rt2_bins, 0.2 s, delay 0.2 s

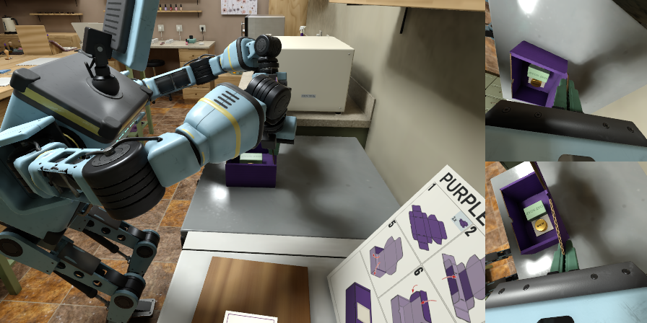R 612 -135 147, 15 54 -83, 97 -26 0, 2. L 629 172 153, 6 -32 -95, 99 17 0, 2. Base. Camera 531 -835 491, 0 88 -48, 100 0 0

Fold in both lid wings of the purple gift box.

0 123 131 128 128 128 98 255 123 126 128 129 127 157 254 128 128 128
